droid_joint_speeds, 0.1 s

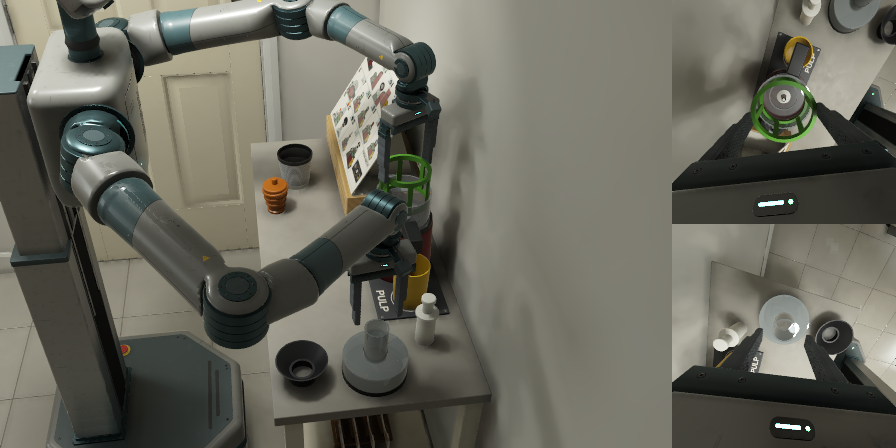R joints 76 59 -80 102 -97 90 -55, 587 -386 177, 0 0 -100, -99 -13 0, 78. L joints 101 -1 -101 57 -75 87 -6, 709 -64 302, 0 0 -100, -89 -46 0, 117. Torso joints 741. Base. Camera 354 -1388 1242, 11 77 -63, 99 -14 0

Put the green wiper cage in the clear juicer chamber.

[0.00, 0.00, 0.00, 0.00, 0.00, 0.00, 0.00, 0.39, -0.12, 0.00, -0.05, 0.01, -0.07, -0.11, 0.01, 0.17, 0.000, 0.000, 0.000, 0.00]
